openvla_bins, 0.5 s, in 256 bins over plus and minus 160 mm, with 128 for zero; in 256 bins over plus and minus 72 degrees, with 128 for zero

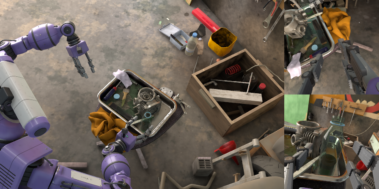R 1 159 1773, 62 -53 58, 76 59 -28, 90. L -290 -123 1811, 34 85 40, -79 49 -38, 44. Camera 2062, 9 -52 -85

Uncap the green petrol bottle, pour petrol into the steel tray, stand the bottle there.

79 144 77 128 128 128 179 128 128 128 128 128 128 87
